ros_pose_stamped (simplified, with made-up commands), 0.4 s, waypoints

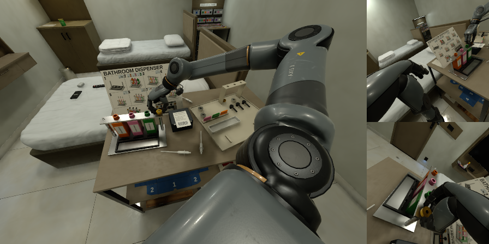R 531 -227 159, 0 1 -100, 58 81 0, 23, tips 17 27 123, 26 69 125, 6 66 124, -14 43 56. L 617 356 304, -16 -30 -94, -68 72 -11, 96, tips 17 13 122, 29 -106 123, 6 -107 125, -18 -107 121. Base. Head -38 48. Camera 112 -48 564, 53 -41 -74, -62 -79 0
right_pose: {position: {x: 0.5312, y: -0.2266, z: 0.1594}, orientation: {x: -0.307, y: -0.952, z: -0.004, w: 0.003}}
right_gripper: {position: 0.0234}
right_thumb: {thumb_x: 0.0169, thumb_y: 0.0275, thumb_z: 0.1230}
right_index: {index_x: 0.0255, index_y: 0.0692, index_z: 0.1246}
right_middle: {middle_x: 0.0056, middle_y: 0.0656, middle_z: 0.1240}
right_ring: {ring_x: -0.0135, ring_y: 0.0427, ring_z: 0.0564}
left_pose: {position: {x: 0.6172, y: 0.3558, z: 0.3040}, orientation: {x: 0.355, y: -0.919, z: 0.113, w: 0.131}}
left_gripper: {position: 0.0960}
left_thumb: {thumb_x: 0.0169, thumb_y: 0.0127, thumb_z: 0.1219}
left_index: {index_x: 0.0291, index_y: -0.1060, index_z: 0.1235}
left_middle: {middle_x: 0.0056, middle_y: -0.1069, middle_z: 0.1246}
left_ring: {ring_x: -0.0180, ring_y: -0.1070, ring_z: 0.1210}
base: {forward: 0.0000, left: 0.0000, turn_left: 0.000}
head: {pan: -0.662, tilt: 0.837}

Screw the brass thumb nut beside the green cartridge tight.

right_pose: {position: {x: 0.5327, y: -0.2274, z: 0.1587}, orientation: {x: 0.098, y: -0.995, z: -0.003, w: 0.000}}
right_gripper: {position: 0.0292}
right_thumb: {thumb_x: 0.0169, thumb_y: 0.0241, thumb_z: 0.1230}
right_index: {index_x: 0.0257, index_y: 0.0701, index_z: 0.1247}
right_middle: {middle_x: 0.0056, middle_y: 0.0686, middle_z: 0.1240}
right_ring: {ring_x: -0.0135, ring_y: 0.0428, ring_z: 0.0565}
left_thumb: {thumb_x: 0.0168, thumb_y: 0.0126, thumb_z: 0.1220}
